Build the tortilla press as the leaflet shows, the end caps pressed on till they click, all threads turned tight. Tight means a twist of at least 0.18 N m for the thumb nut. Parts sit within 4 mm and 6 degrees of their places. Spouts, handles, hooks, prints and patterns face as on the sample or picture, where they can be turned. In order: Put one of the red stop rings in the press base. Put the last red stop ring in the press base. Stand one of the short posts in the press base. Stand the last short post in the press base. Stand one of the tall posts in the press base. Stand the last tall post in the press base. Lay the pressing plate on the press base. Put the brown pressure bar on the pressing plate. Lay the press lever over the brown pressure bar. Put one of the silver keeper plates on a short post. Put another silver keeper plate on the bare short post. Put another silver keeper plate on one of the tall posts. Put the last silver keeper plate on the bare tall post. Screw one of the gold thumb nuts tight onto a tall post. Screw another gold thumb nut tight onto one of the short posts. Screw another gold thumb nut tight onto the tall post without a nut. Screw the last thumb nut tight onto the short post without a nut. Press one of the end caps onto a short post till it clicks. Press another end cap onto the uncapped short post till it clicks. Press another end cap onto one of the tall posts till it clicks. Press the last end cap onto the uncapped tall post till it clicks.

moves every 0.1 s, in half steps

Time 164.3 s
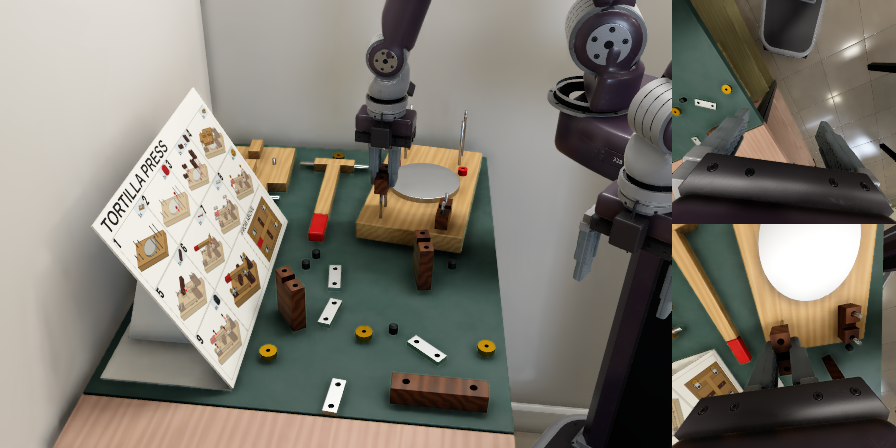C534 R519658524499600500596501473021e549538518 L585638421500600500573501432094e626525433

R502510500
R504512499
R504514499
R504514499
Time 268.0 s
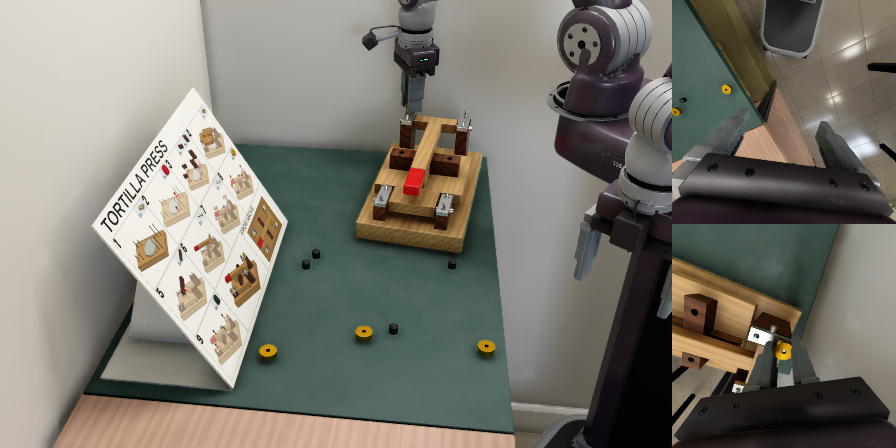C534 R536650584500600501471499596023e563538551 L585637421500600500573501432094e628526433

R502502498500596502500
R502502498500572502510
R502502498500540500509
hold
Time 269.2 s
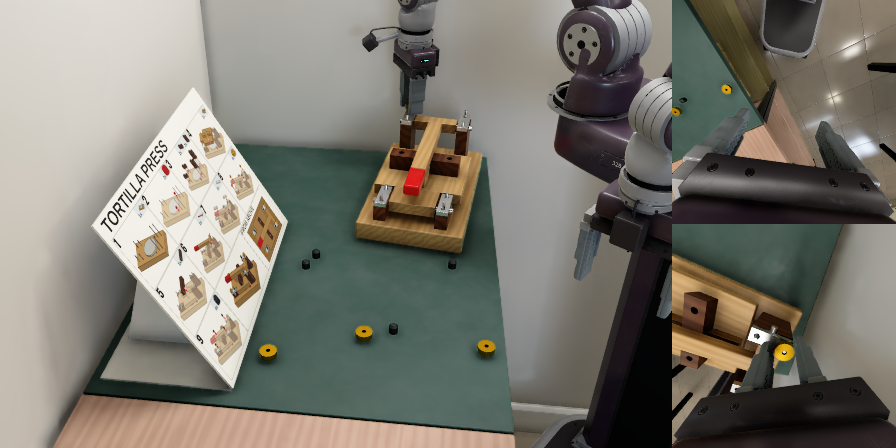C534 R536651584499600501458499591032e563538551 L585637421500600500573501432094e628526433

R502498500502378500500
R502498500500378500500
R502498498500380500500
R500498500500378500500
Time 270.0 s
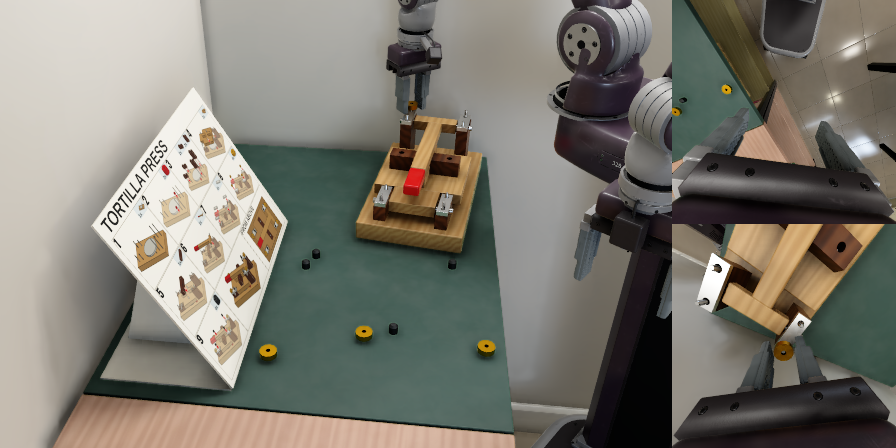C534 R536651584499600501418500443032e563538551 L585637421500600500573501432094e628526433

R502498500502376500500
R502498498500378500500
R502498498500376500500
R502498500500382500500
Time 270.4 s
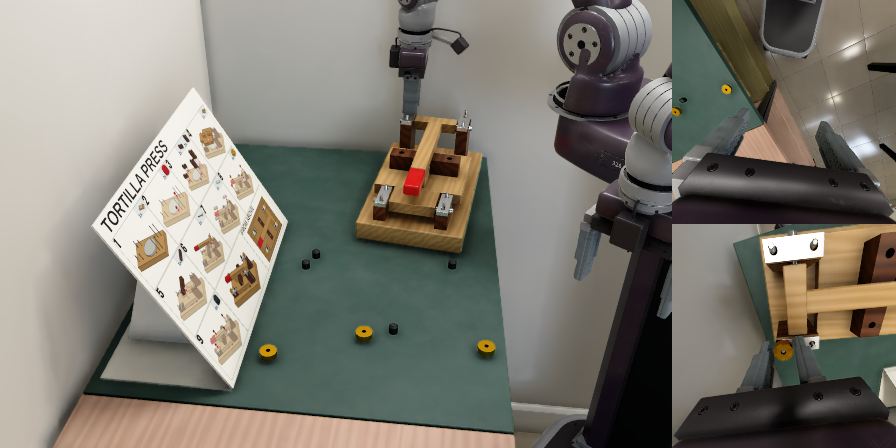C534 R536651584499600501493501400032e563538551 L585637421500600500573501432094e628526433

R502498500502404500500
R502498500502430500500
R502498498500462500500
hold
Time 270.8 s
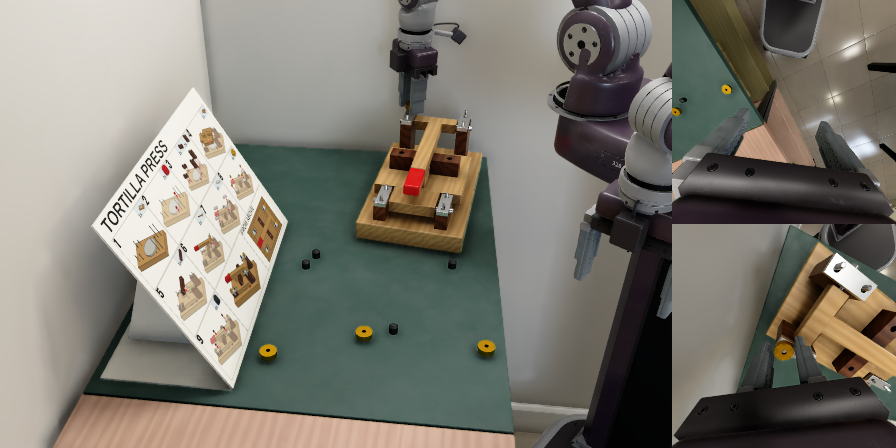C534 R536650584499600501545501410032e563538551 L585637421500600500573501432094e628526433

R502498500500498500500
hold
R502498500500500500468
hold
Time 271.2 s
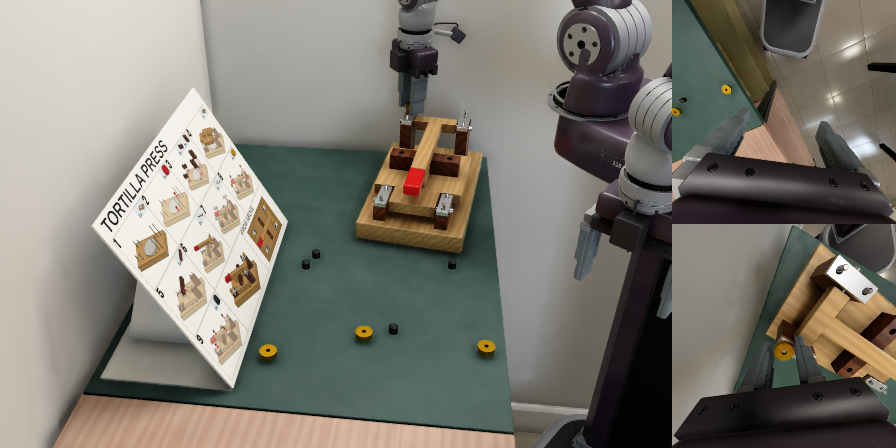C534 R536651584499600501546501411023e563538551 L585637421500600500573501432094e628526433

R502496498500504500500
R502496500500524500500
R502496500500552500500
R502496500500584500500
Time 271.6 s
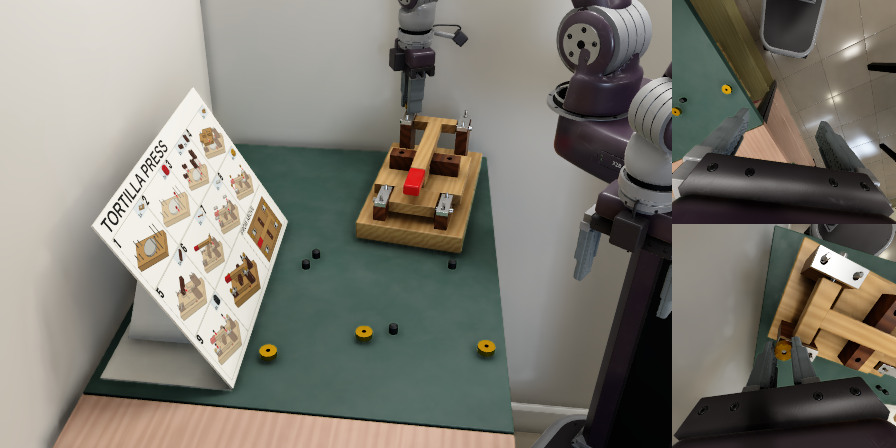C534 R536651584499600501522501402023e563538551 L585637421500600500573501432094e628526433

R502496500500608500500
R502496500500618500500
R502496500500622502500
R502496500500622502500
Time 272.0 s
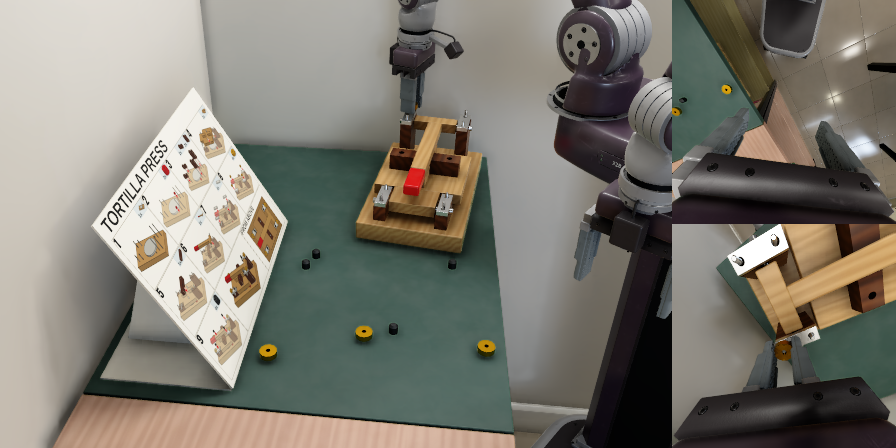C534 R536651584499600501442500419023e563538551 L585637421500600500573501432094e628526433

R502496500500624500500
R502496500498624500500
R502496498498624502500
R502496500500624502500
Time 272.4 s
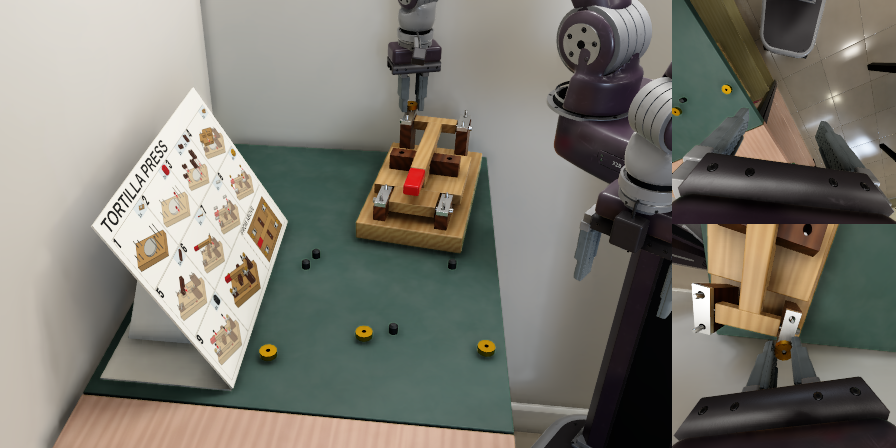C534 R536651584499600501400500494023e563538551 L585637421500600500573501432094e628526433

R502496500500624502500
R502496500500622502500
R502496500500622502500
R502496500500622502500
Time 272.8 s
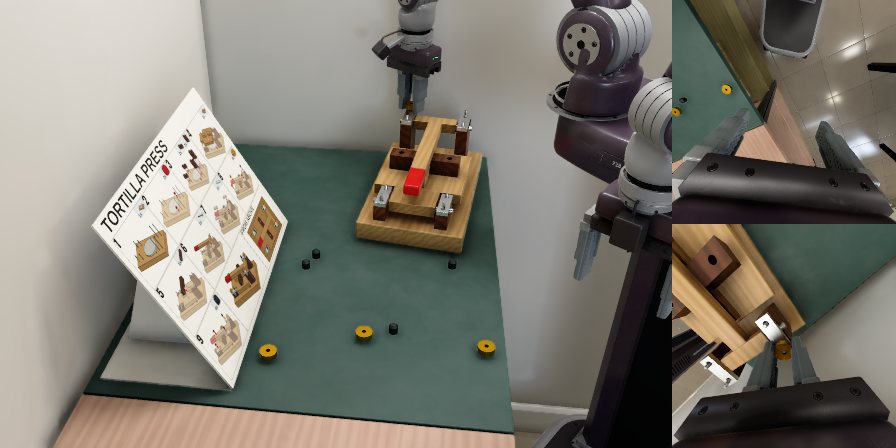C534 R536651584499600501432499573023e563538551 L585637421500600500573501432094e628526433

R502496500500624502500
R502496500500622502500
R502496500500620500500
R502496500500598500500
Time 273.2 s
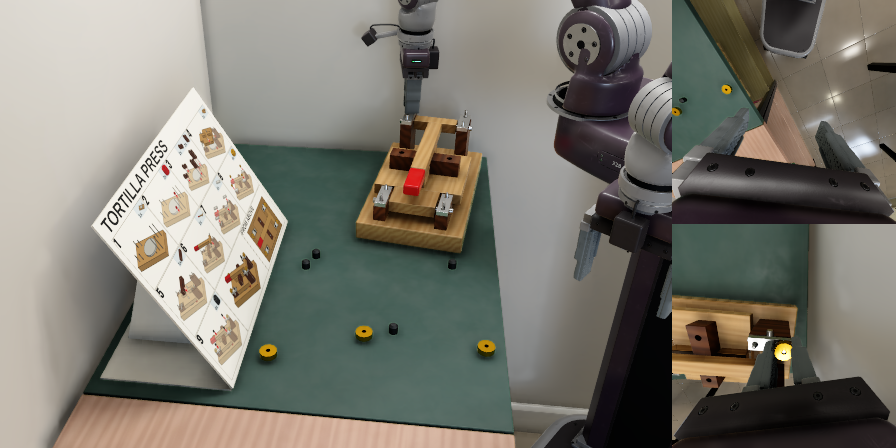C534 R536651584500600501510499599023e563538551 L585637421500600500573501432094e628526433

R502496500500572500510
R502496500500538500509
R502498498500510500500
R502500498500478500500
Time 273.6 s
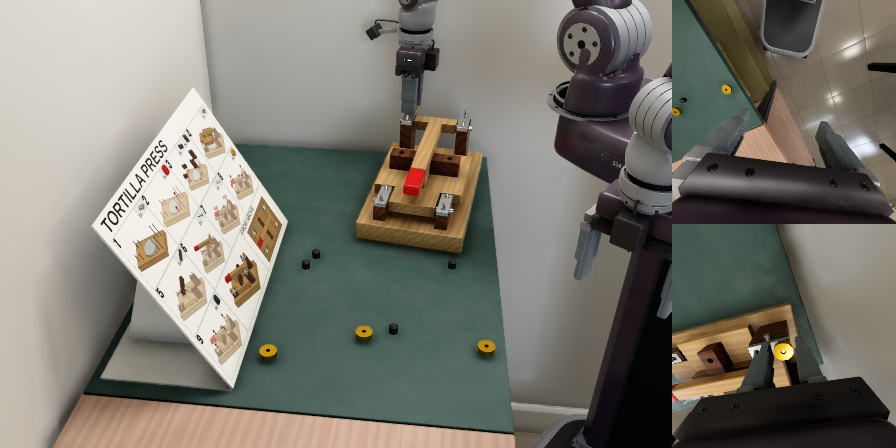C534 R536650584499600501532499595032e563538551 L585637421500600500573501432094e628526433

R502500498500448500500
R502498498500416500500
R502498498500392500500
R502498498500380500500
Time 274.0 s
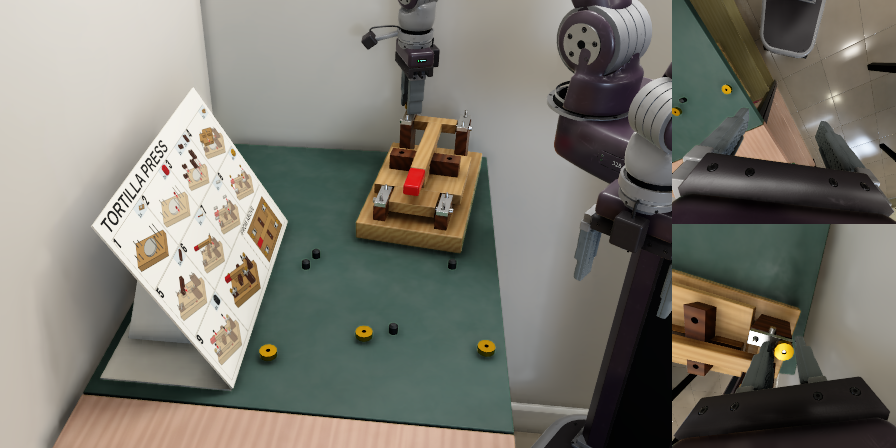C534 R536651584499600501469499595032e563538551 L585637421500600500573501432094e628526433

R502498500500378500500
R502498500500378500500
R502498500500378500500
R502498498500376500500
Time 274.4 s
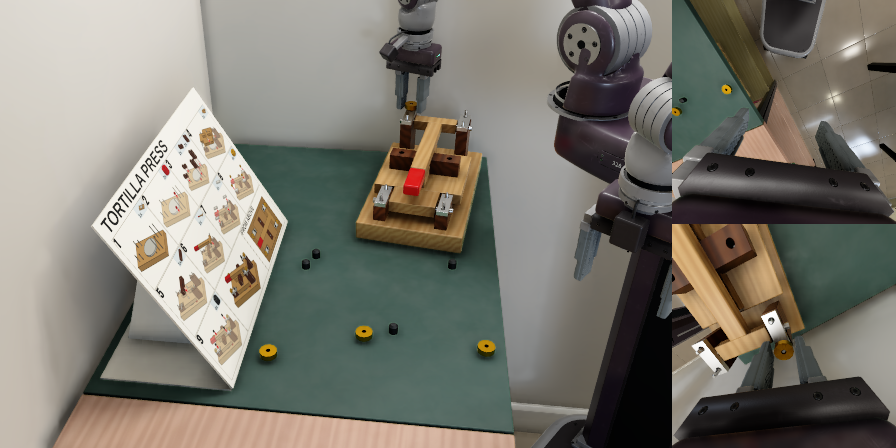C534 R536650584500600501407499537032e563538551 L585637421500600500573501432094e628526433

R502498498500378500500
R502498498500378500500
R502498500500378500500
R502498500500378500500
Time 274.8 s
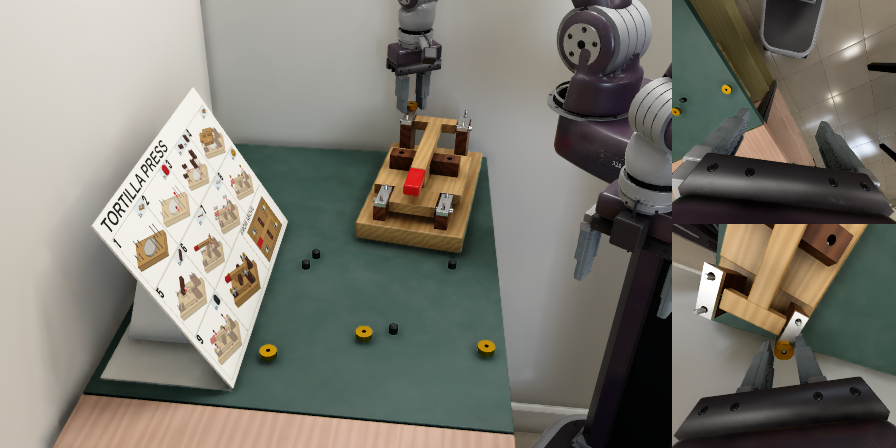C534 R536650584499600501412500452032e563538551 L585637421500600500573501432094e628526433

R502498500502378500500
R502498498502376500500
R502498498500378500500
R502498500500376500500
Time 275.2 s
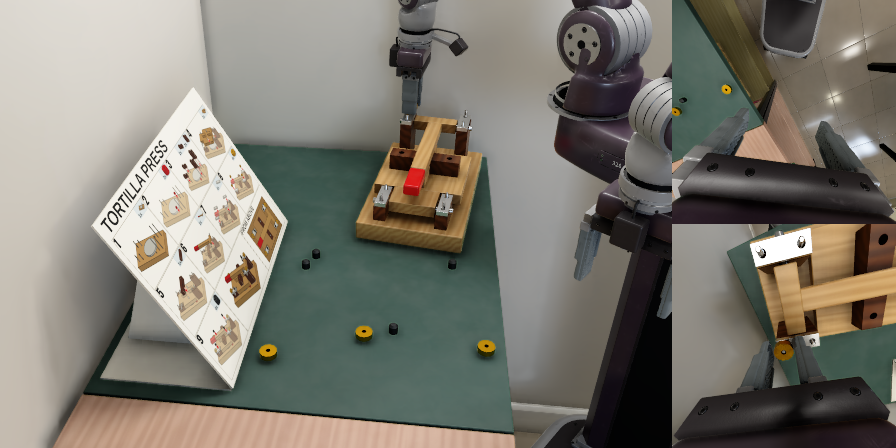C534 R536650584499600501481501402032e563538551 L585637421500600500573501432094e628526433

R502498500500382500500
R502498500500402500500
R502498498500428500500
R502498498502460500500
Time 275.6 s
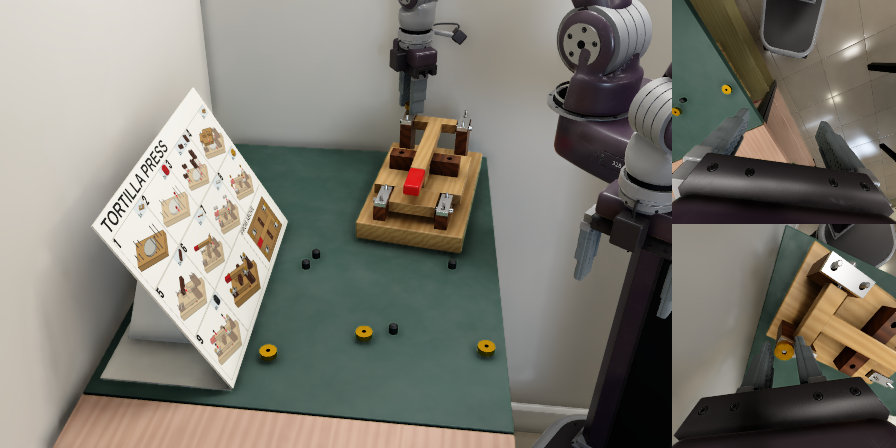C534 R536650584499600501543501410032e563538551 L585637421500600500573501432094e628526433

hold
hold
hold
R502498500500502500468
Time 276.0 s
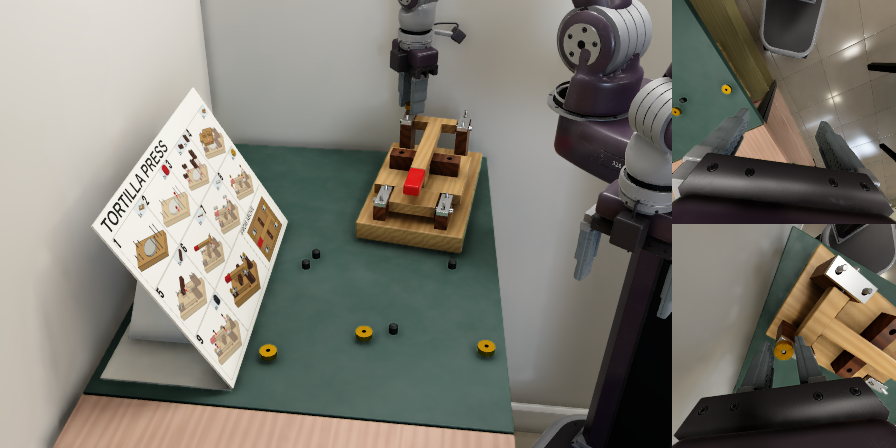C534 R536650584499600501546501411029e563538551 L585637421500600500573501432094e628526433

hold
R502496500
hold
R502496500500512500500
R502496500500536502500
